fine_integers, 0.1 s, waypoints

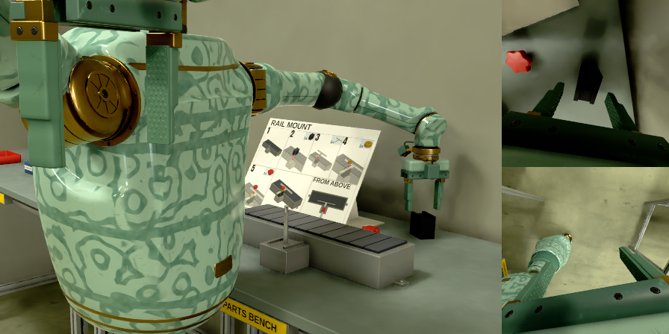R 322 -498 390, 0 0 -100, 0 -100 0, 110. L 365 697 83, 1 -1 -100, 80 61 0, 70. Base. Camera 576 -817 442, -41 89 -18, 91 42 2
32191,-49757,38983,31406,10,11,11000,36472,69707,8326,13869,28026,-45,7000,0,0,0

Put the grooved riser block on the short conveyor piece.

32209,-49781,38978,31406,9,15,11000,36580,69785,7000,14006,27909,36,7000,28,-14,-14
